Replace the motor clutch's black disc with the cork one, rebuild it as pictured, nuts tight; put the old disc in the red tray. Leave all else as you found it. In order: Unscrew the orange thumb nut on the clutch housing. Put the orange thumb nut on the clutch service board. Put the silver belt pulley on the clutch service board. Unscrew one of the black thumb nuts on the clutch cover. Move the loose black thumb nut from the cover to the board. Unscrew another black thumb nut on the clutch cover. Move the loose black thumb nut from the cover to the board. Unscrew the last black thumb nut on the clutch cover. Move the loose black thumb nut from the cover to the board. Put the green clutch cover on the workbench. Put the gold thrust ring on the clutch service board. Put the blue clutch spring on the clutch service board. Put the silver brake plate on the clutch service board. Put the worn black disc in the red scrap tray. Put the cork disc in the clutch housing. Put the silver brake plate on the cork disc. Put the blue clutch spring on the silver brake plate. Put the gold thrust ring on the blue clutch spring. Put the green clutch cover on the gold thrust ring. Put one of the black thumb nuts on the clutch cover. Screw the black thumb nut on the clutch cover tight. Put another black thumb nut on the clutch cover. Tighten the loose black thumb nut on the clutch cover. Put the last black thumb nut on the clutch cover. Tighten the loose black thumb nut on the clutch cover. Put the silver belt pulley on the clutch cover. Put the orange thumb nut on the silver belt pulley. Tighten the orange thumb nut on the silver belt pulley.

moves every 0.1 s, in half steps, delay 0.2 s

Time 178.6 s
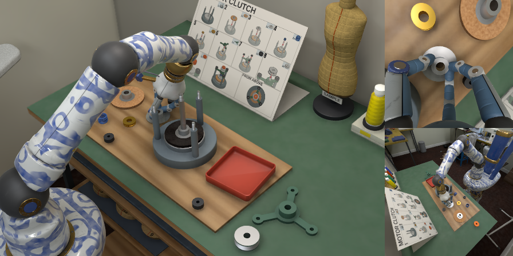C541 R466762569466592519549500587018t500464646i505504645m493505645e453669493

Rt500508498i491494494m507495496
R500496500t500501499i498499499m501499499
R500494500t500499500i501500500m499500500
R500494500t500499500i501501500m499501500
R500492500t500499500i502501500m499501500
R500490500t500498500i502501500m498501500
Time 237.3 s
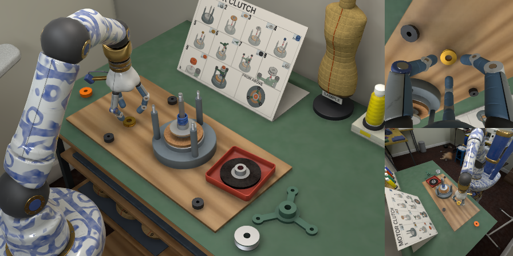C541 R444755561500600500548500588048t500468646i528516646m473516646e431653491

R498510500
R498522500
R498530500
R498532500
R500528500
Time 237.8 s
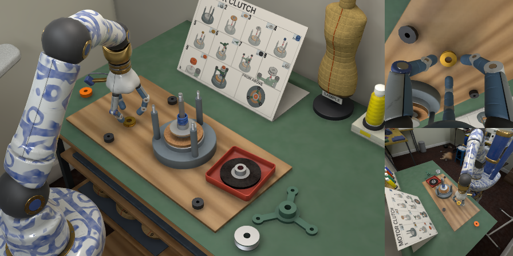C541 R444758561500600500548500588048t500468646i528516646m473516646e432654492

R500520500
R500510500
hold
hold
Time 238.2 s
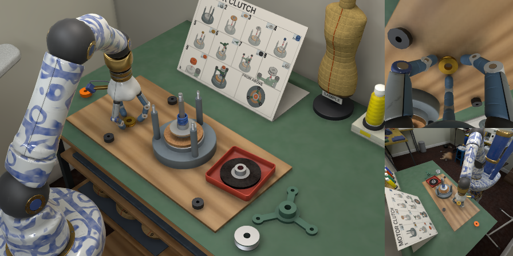C541 R443763561500600500548500588048t500468646i528516646m473516646e433655494

hold
R500502500
hold
Rm500500501
R500504498t500505500i496498500m504498500
Rt500510500i491495500m508495500
R500504500t500503499i496498499m503498499
Rt500505498i490494497m509494497
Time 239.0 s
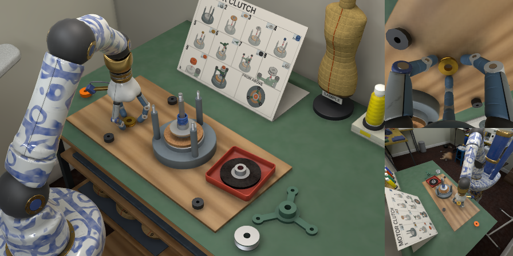C541 R443763561500600500548499588043t500472646i527516647m474515646e433655494

Rt500507497i487492495m511494496
R500502498i487493496m510494496
Rt500507498i492496497
Rm508495497
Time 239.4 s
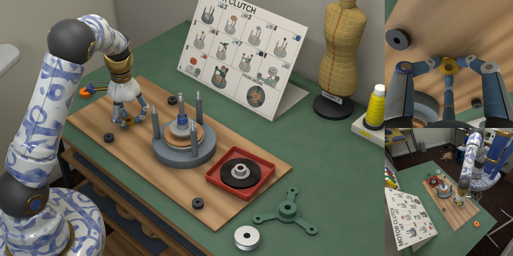C541 R443764561500600500548500588032t500476645i521512645m480512645e433655494

hold
hold
R502484500
R502466500
R500442498
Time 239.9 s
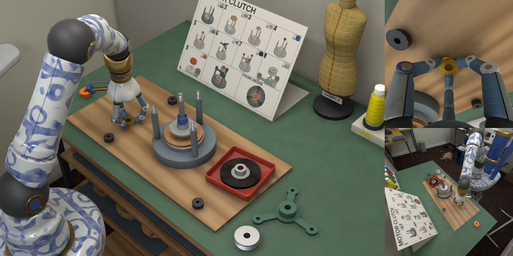C541 R444761561500600500548500588032t500476645i521512645m480512645e433655494

R502420496
R507404495
R511398493i493495497m508494496
R517398490
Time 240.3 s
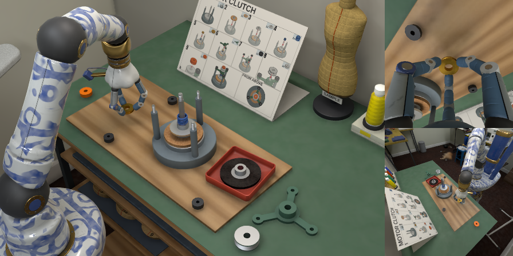C541 R444746560500600500548500588032t500476645i521512645m480512645e428650487

R526398484
R536404477
R547414468
R564436458
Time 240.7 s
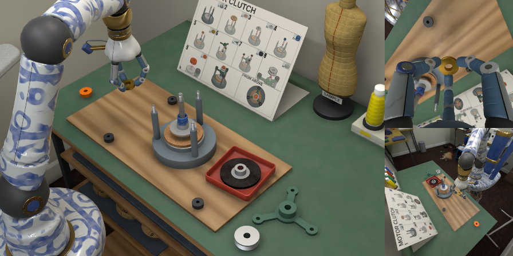C541 R450723556500600500548499588032t500476645i521512645m480511645e424646480

R577456449
R584478444
R586494442
R584502444
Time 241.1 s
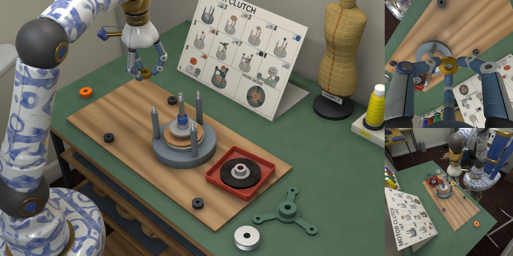C541 R465713546500600500548500588032t500476645i521512645m480511645e425644475

R577504449
R556508463
R534512477
R515508489
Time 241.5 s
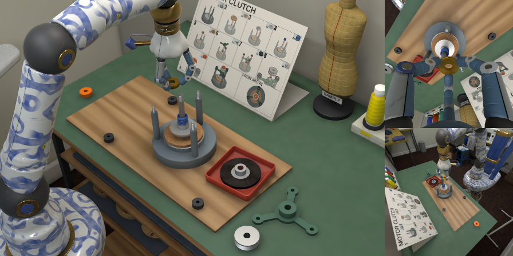C541 R481714535499600500548500588032t500476645i521512645m480511645e429645473

Ri493496498m507494497
hold
hold
R500500500
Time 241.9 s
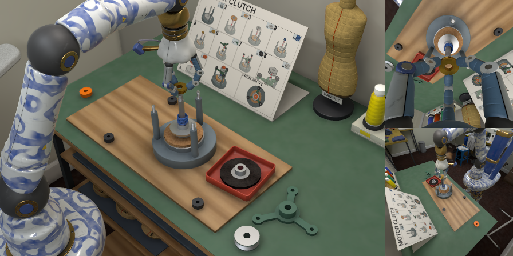C541 R483715533500600500548500588032t500476645i521512646m479511645e430646472

R500502500
R500504500
R500506500
R500506500
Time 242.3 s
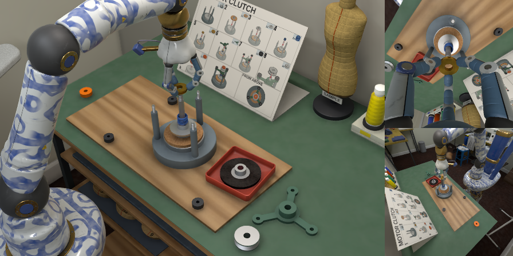C541 R483716533500600500548500588032t500476645i521512646m479511645e430646472

R500508500
R500508500e509502495
R500508498e509502495
R500510498
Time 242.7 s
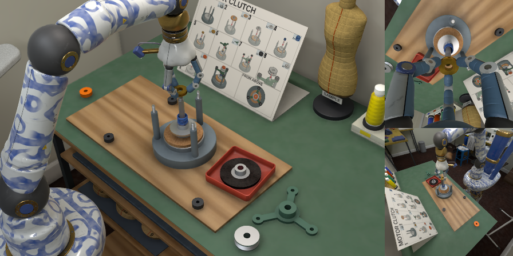C541 R483718533500600500548500588032t500476645i521512646m479511645e431646472

R500510500i494495497
R500510500
R500510500
R500510500
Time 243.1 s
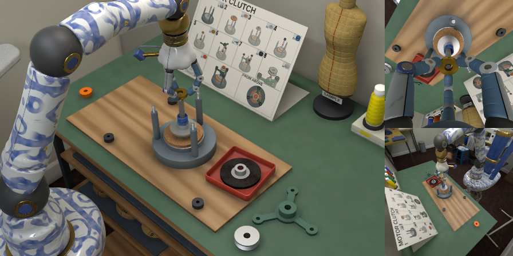C541 R484720533500600500548500588032t500475645i521512646m479511645e432646472

R500510500
R500508500
R500508500
R500510500
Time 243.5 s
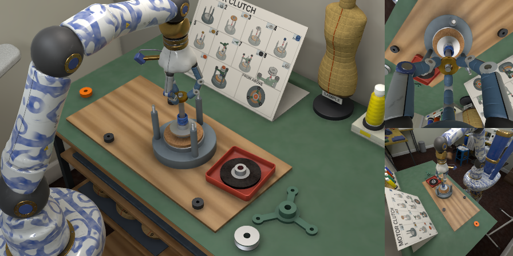C541 R484723533500600500548500588032t500475645i521512646m479511645e432646472

R500510500
R500508500
hold
Rt499508497i495495498m508494496
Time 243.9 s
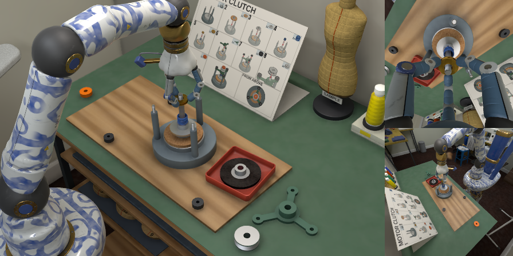C541 R484725533500600500548500588032t500475645i521511645m479511645e432647472

hold
hold
R500510500
R500520500
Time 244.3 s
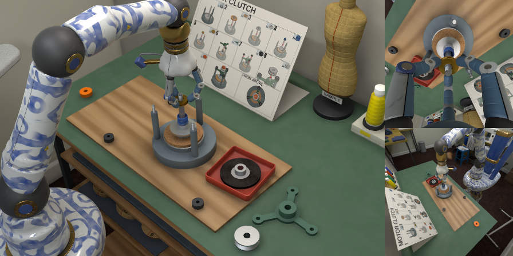C541 R484725533500600500548500588032t500475645i521511646m479511645e432647472

R500530500
R500534500
R498534500
R500528500
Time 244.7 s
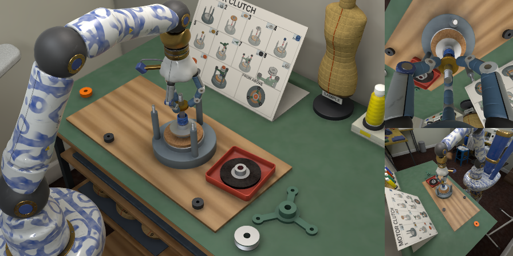C541 R484731533500600500548500588032t500475645i521511646m480511645e434647473

R500520500
R500514500
hold
hold
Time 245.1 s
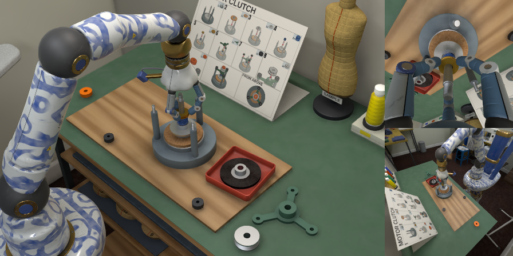C541 R484736533500600500548500588032t500475645i521511646m480511645e435648473

hold
Rt500504499i497498499m504497499
R500500500500498500500t500501500i499500500m501500500
Rt500499500i501500500m499500500
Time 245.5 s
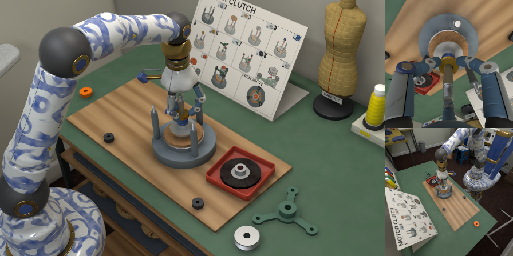C541 R484736533500600500548500588033t500475646i521511646m479511645e435648473

Rt500498500i502501500m499501500
Rt500498500i502501500m498501500
Rt500497500i503501500m498501500
Rt500497500i504502500m497502500
R500496500t500497500i503502500m496502500
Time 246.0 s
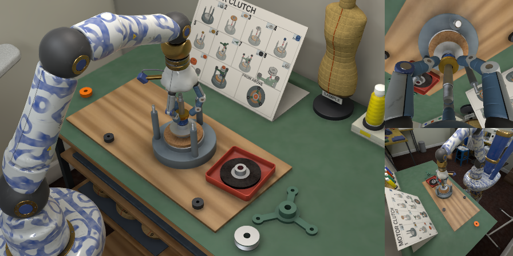C541 R484736533500600500547500588038t500472646i524513646m477513646e435648473

R500484500i503502500m497502500
R500468500t500498501m497502501
R500450500i501502501
R500438500t500497501i502502501m497502501
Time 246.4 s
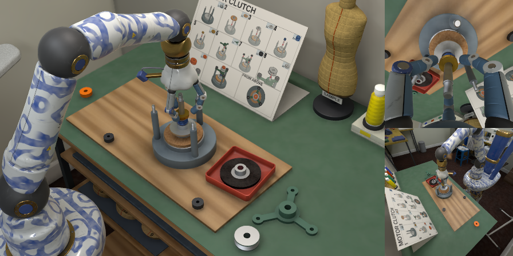C541 R484733533500600500547500588045t500469646i527515646m474515646e434647473

R500432500t500496500i504503500m496503500
R502434496i503502500
R522444480500506500500
R544458458500512502500t500499500
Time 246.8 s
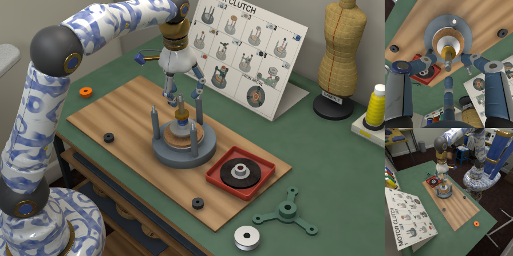C541 R484718533500600500547500588054t500465647i530517647m470517646e431646472

R562478442500514502500
R571494432500516500500
R571500428500518500500
R573500429498520500500
